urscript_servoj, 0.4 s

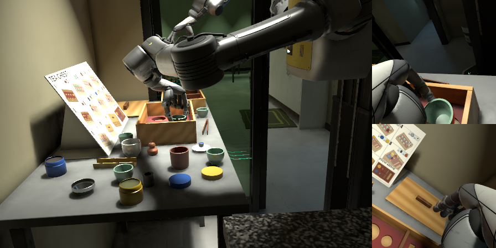R joints 12 133 -31 132 83 -21 49, 487 -492 284, 0 0 -100, 100 0 0, 104, tips 9 -10 133, 25 112 135, 7 113 135, -11 113 131. L joints 69 26 -63 90 111 -87 -62, 515 -27 83, -12 13 -98, 75 66 -1, 29, tips 13 -18 134, 16 -78 136, 7 -48 68, -11 -47 60. Torso joints 707. Base. Camera 489 986 372, 0 -95 -30, -100 1 -5
servoj([0.2120, 2.3228, -0.5450, 2.3078, 1.4466, -0.3716, 0.8475]) # right
rq_move(0) # right
set_thumb([0.009, -0.010, 0.133]) # right
set_index([0.025, 0.112, 0.135]) # right
set_middle([0.007, 0.113, 0.135]) # right
set_ring([-0.011, 0.113, 0.131]) # right
servoj([1.2087, 0.4575, -1.1072, 1.5698, 1.9350, -1.5220, -1.0750]) # left
rq_move(184) # left
set_thumb([0.013, -0.018, 0.134]) # left
set_index([0.016, -0.078, 0.136]) # left
set_middle([0.007, -0.048, 0.068]) # left
set_ring([-0.011, -0.047, 0.060]) # left
set_torso([0.707])
set_base([0.000, 0.000, 0.0000])

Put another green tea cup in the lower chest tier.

servoj([0.2115, 2.3224, -0.5442, 2.3070, 1.4491, -0.3719, 0.8454]) # right
servoj([1.2044, 0.4562, -1.1112, 1.5705, 1.9235, -1.5170, -1.0783]) # left
rq_move(221) # left
set_thumb([0.014, -0.032, 0.132]) # left
set_index([0.018, -0.065, 0.133]) # left
